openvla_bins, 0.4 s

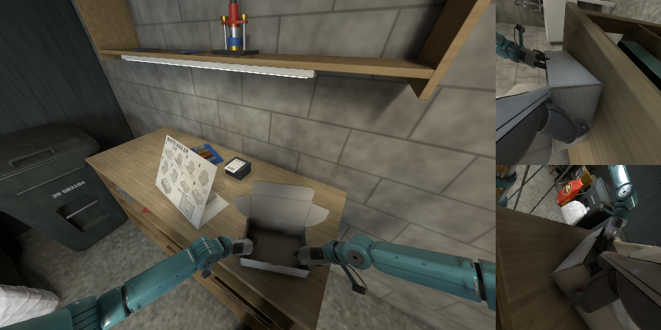R 208 350 605, 7 58 81, -99 -6 13, 3, tips 15 36 124, 22 54 126, 4 54 125. L -14 302 667, 6 12 99, -99 -8 7, 5, tips 18 -42 123, 21 -62 124, 4 -63 124. Base. Head 11 37. Camera 671, 0 -80 -61

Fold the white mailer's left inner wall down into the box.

127 123 127 130 128 129 0 128 128 128 128 129 129 128 128 128 128 128 128 128 128 128 0 127 128 129 128 128 128 128 128 128 128 128 128 128 128
